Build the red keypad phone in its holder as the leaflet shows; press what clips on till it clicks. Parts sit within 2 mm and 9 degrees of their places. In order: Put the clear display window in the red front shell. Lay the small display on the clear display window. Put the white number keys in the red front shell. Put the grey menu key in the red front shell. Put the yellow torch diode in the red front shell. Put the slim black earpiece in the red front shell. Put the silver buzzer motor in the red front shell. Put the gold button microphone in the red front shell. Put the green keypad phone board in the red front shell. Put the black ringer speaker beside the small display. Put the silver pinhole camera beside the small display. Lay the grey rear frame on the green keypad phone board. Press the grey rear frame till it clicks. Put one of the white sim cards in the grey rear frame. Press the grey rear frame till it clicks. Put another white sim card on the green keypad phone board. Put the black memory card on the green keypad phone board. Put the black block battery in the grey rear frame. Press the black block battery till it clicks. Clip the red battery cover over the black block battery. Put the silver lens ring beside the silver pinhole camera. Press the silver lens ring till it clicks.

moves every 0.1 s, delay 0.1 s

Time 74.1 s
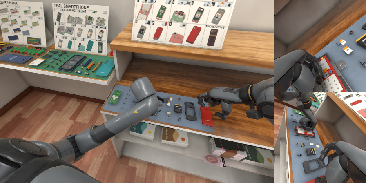C546 R571601320500600501448499585025t517518607i527575609m506544575r487540566e618586223 L514626349499600499475499403000t517463607i525446609m506456574r487460566e437618288

Li500496500
hold
hold
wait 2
L500494500
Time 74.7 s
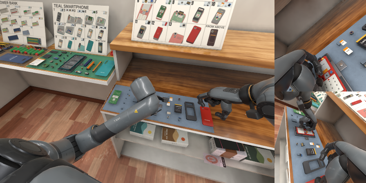C546 R571601320500600501448499585025t517518607i527575609m506544575r487540566e618586223 L514625349499600499475499403000t517465607i525442609m506456575r487459567e437618288

L499489501
L490489505
L480492511499500500500
L470495518498500500500
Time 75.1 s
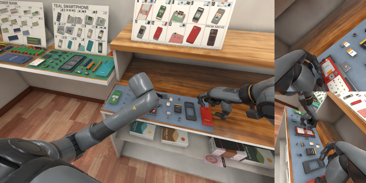C546 R571601320500600501448499585025t517518607i527575609m506544575r487540566e618586223 L509621351499600498475498403000t517465607i525442609m506456575r487459567e436618290

L464497522498500500500
L461502523498499501500
L462506522498499501500
L467507519498500501500
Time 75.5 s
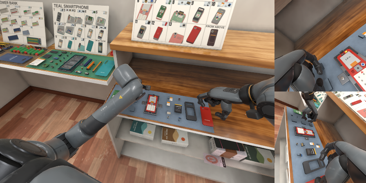C546 R571601320500600501448499585025t517518607i527575609m506544575r487540566e618586223 L494622361499600495476495403000t517465607i525442609m506456575r487459567e429616288

L475508515
L486508509
L495508502
L500505500
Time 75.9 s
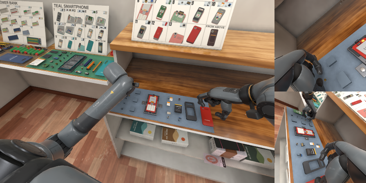C546 R571601320500600501448499585025t517518607i527575609m506544575r487540566e618586223 L487625364498600494476493403000t517465607i525442609m506456575r487459567e425616287

hold
hold
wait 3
L500504500
L500508500
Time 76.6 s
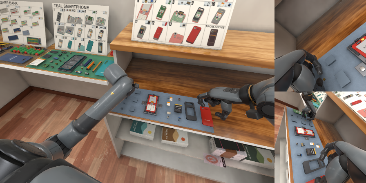C546 R571601320500600501448499585025t517518607i527575609m506544575r487540566e618586223 L487626365498600494476494403000t517465607i525442609m506456575r487459567e425616286

L500508499499500500500
L500506499
hold
L500501500
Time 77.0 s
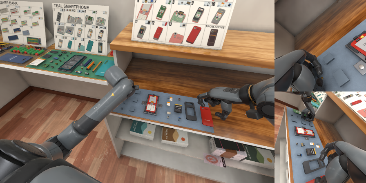C546 R571601320500600501448499585025t517518607i527575609m506544575r487540566e618586223 L487629364498600493476493403000t517465607i525442609m506456575r487459567e425616285

Lt501497500i500502500
Lt500495500i499505500
Lt500495500
Lt500496500i500505500
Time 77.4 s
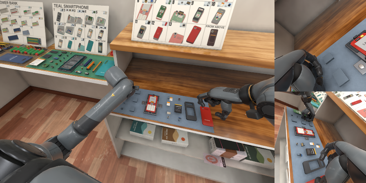C546 R571601320500600501448499585025t517518607i527575609m506544575r487540566e618586223 L487629364498600493476493403000t517462607i525445609m506456575r487459567e425616285

Lt500501500i500501500
Lt501499498i500502498m500500498r500500498
Lt501498498m500500497r500500497
Lt501496498i500503498
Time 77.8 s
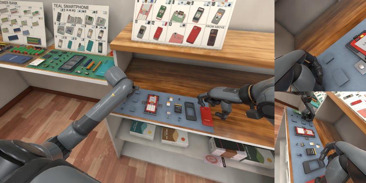C546 R571601320500600501448499585025t517518607i527575609m506544575r487540566e618586223 L487629364498600493476493403000t517462607i525446609m506456573r487459565e425616285

Li500503499m500500497r500500497
Lm500500497r500500497
L500497500m500500497
L500495500
